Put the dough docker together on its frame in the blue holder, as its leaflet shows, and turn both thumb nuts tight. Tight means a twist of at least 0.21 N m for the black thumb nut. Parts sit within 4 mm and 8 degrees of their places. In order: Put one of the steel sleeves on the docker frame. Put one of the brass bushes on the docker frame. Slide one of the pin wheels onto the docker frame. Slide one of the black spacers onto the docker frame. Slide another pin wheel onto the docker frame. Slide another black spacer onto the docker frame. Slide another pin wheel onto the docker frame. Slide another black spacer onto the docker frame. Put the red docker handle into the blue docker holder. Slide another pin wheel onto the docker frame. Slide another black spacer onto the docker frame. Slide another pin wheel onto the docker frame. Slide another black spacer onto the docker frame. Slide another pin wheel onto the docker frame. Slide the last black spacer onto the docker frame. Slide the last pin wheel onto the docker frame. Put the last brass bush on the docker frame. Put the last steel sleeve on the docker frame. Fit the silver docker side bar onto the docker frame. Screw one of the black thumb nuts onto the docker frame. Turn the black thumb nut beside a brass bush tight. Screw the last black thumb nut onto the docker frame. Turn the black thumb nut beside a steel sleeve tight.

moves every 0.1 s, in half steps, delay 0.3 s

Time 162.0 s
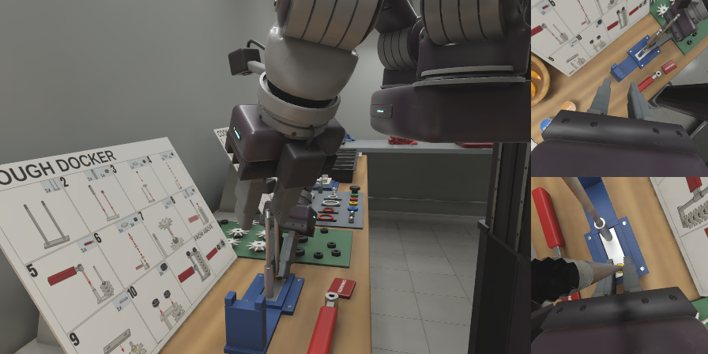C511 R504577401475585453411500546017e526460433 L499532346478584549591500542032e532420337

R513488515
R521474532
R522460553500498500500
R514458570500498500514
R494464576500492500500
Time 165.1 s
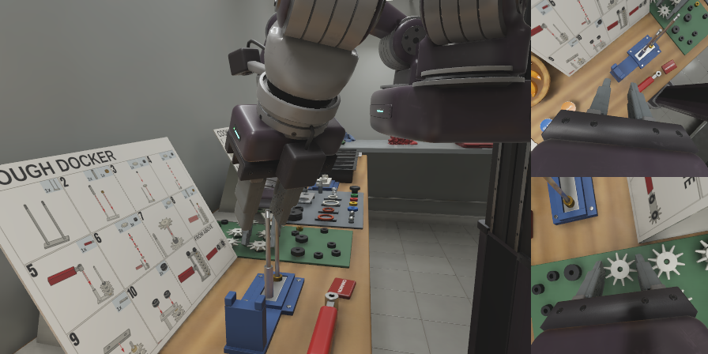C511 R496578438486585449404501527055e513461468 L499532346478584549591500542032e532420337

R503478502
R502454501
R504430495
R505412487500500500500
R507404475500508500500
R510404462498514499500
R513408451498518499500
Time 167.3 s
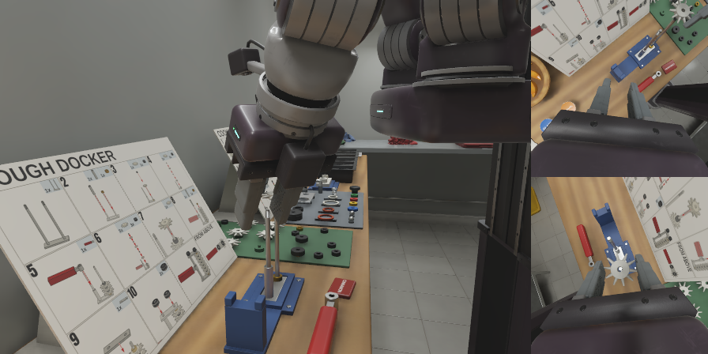C511 R504540401476585453411500546054e536425439 L499532346478584549591500542032e532420337

R500506503
R502508501
R502506501
R503506502
R503508502
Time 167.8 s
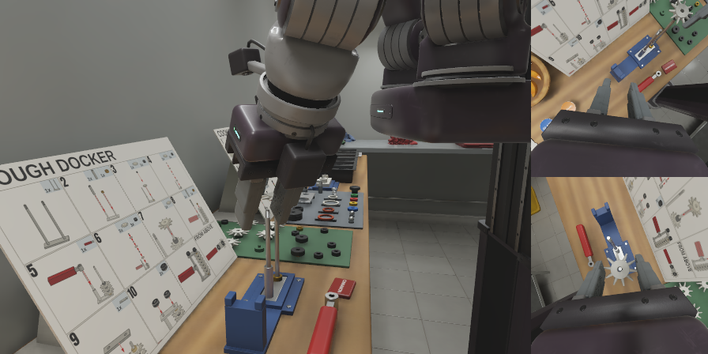C511 R504541401476585453411500546054e536426439 L499532346478584549591500542032e532420337

hold
hold
hold
R503520502
R503542502
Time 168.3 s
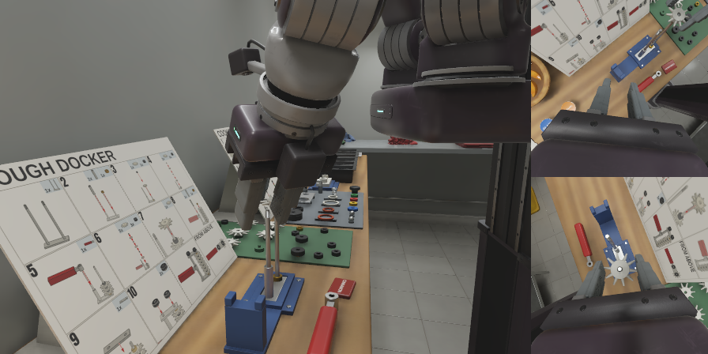C511 R504543401476585453411500546054e535427438 L499532346478584549591500542032e532420337

R502556501
R502564501
R503568502
R502568504
R502568504
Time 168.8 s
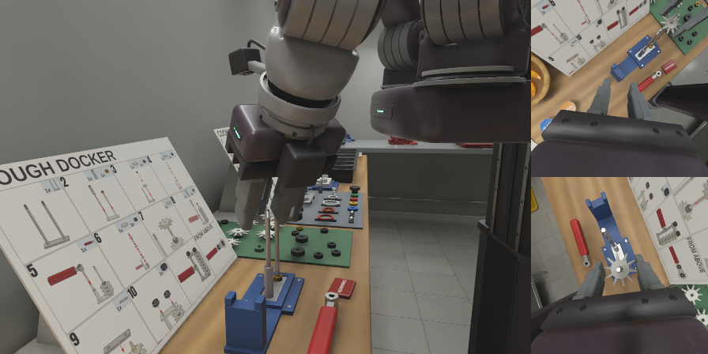C511 R504551400476585453411501546054e532435437 L499532346478584549591500542032e532420337

R502564501
R503554502
R503540502
R502524501
R502510501
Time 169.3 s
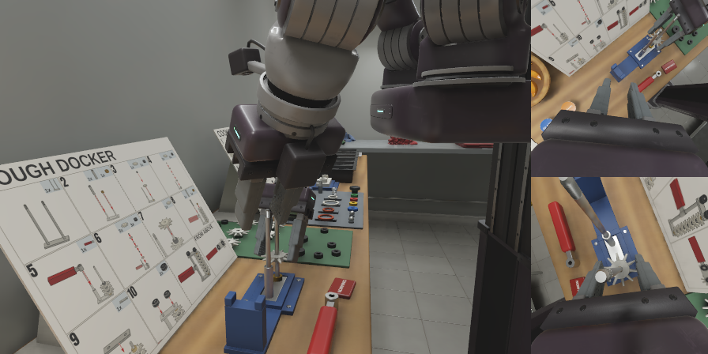C511 R504570400476585453411501546054e528453434 L499532346478584549591500542032e532420337

hold
hold
R502500501500500500510
R502500501500500500509
hold
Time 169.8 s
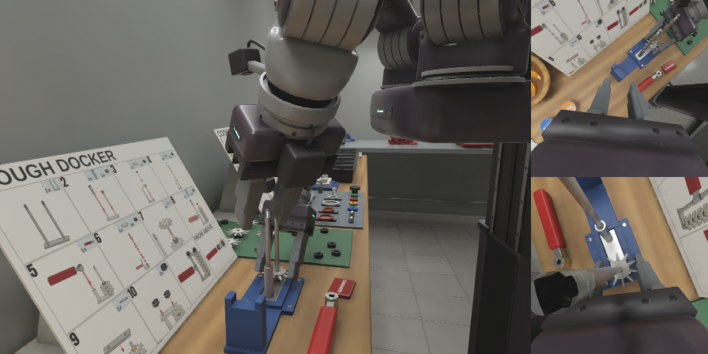C511 R504577401476585453411500546054e527459433 L499532346478584549591500542032e532420337

hold
R507488513
R518474532
R532464553499500502497
R543458569
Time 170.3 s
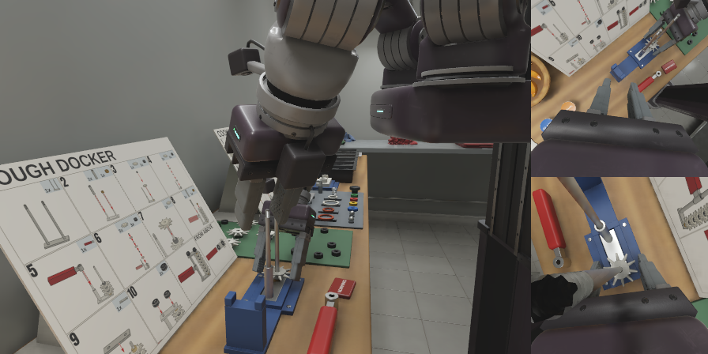C511 R504577401476585453411500546063e527459433 L499532346478584549591500542032e532420337

R555464579500498500491
R564478581501494498500
R569488580501494498491
R571490581500494500500
R569490580500494500490
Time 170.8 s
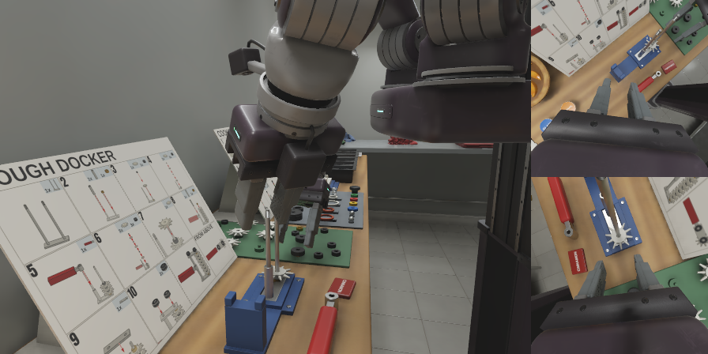C511 R515567418476585453411500545051e528450444 L499532346478584549591500541032e532420337

R568494576500494500500
R556508559501494498500
R534526534
R516528518
R508514506500500500500
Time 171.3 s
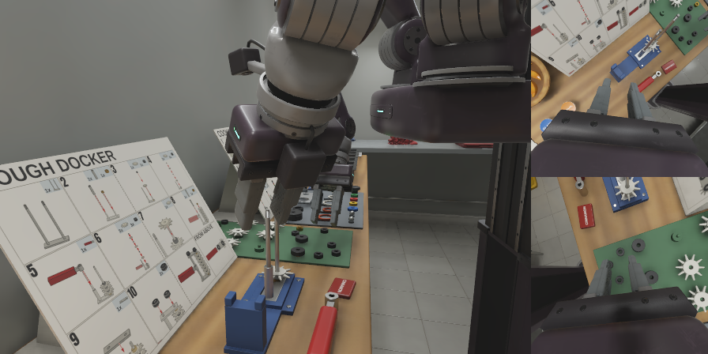C511 R533565438478585451408500540032e529449465 L499532346478584549591500541032e532420337

hold
hold
hold
R505516504
R506534505
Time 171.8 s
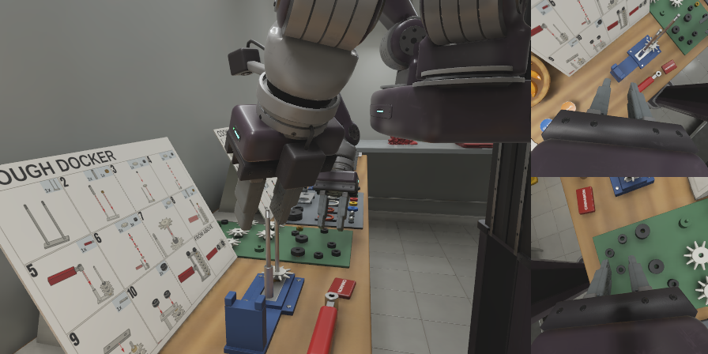C511 R536570441479585451408500539032e529454472 L499532346478584549591500542032e532420337

R508538503
R503532502
R503520502
R503510502
hold
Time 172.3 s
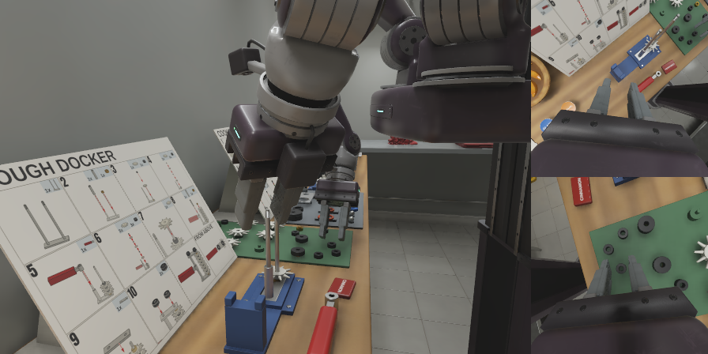C511 R537576442479585451408500539032e529461473 L499532346478584549591500542032e532420337

hold
R502498501500500500478
hold
hold
hold
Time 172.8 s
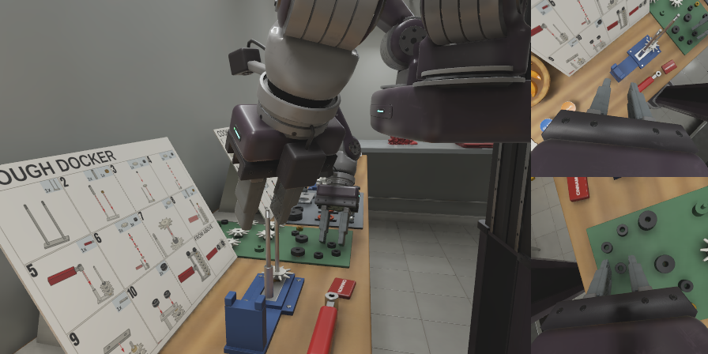C511 R537579442479585451408500539032e529464473 L499532346478584549591500542032e532420337

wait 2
R502480501
R500456500
R498432493e500430487 Le502500501
R491416485
R479412471500502500500
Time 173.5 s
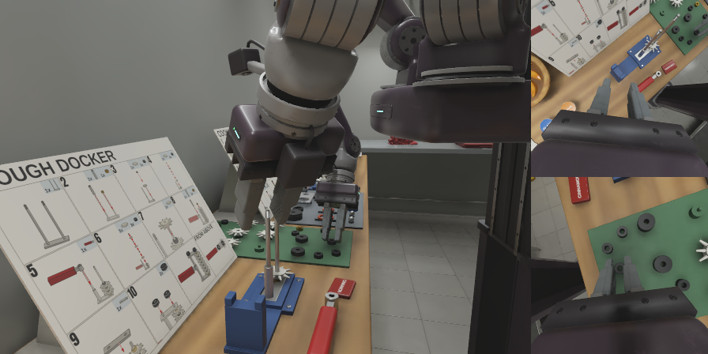C511 R537576442479585451408500539019e529462473 L499532346478584549591500542032e532420337

R468416457498504499500
R461420446497504500500
R456424443497504500500
R454428441497506500500
R454430439
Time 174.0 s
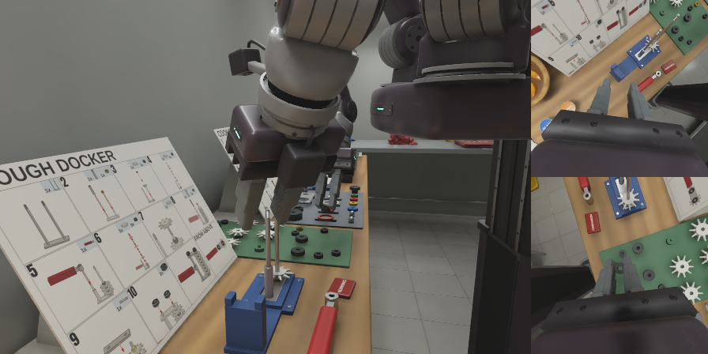C511 R531554435478585453409500541019e532438463 L499532346478584549591500542032e532420337

R449438435499504502500
R446452430500504500500
R443472427
R443488427
R453500440
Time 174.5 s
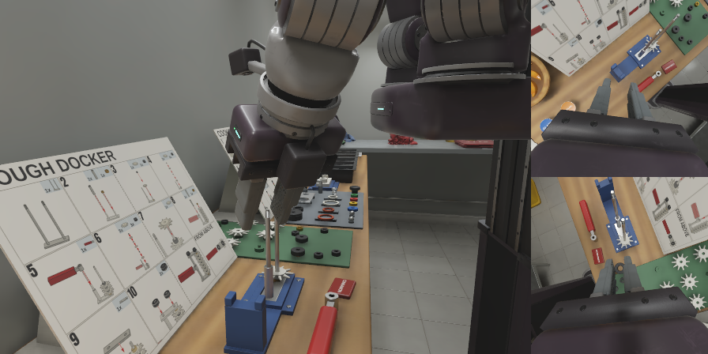C511 R517536417476585454411500546019e541419450 L499532346478584549591500542032e532420337

R466510458
R483520479
R495524493
R502516501
R503506502
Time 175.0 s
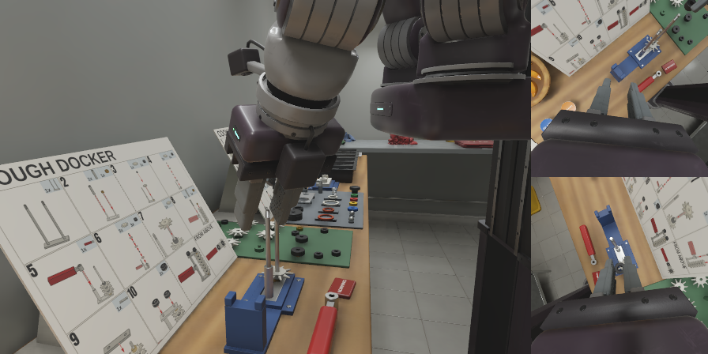C511 R505535401476585454411500546019e538420440 L499532346478584549591500542032e532420338

hold
hold
hold
R502502504
R502504504
R502506504
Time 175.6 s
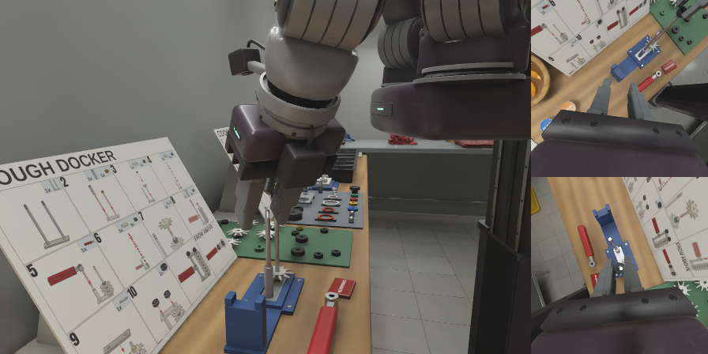C511 R504539400476585454411500546019e536423439 L499532346478584549591500542032e532420338

R503506502
R502508501
R502508501
R503504502
hold
